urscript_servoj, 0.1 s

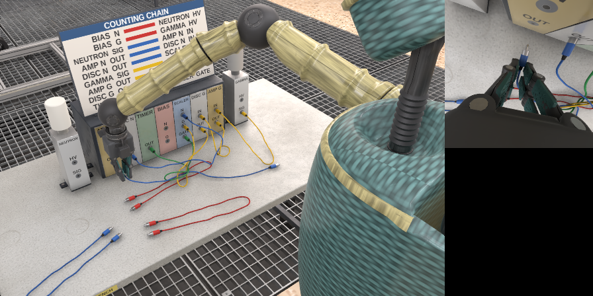R joints 111 -2 47 74 -56 -56 66, 838 151 68, 7 -1 -100, -14 -99 0, 12. Torso joints 645. Camera -209 644 961, 61 -53 -59, -67 -74 -3
servoj([1.9324, -0.0301, 0.8116, 1.2885, -0.9805, -0.9861, 1.1544])
rq_move(228)
set_torso([0.645])

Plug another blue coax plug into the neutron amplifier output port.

servoj([1.9197, -0.0355, 0.8135, 1.2517, -0.9726, -1.0004, 1.1304])
rq_move(240)
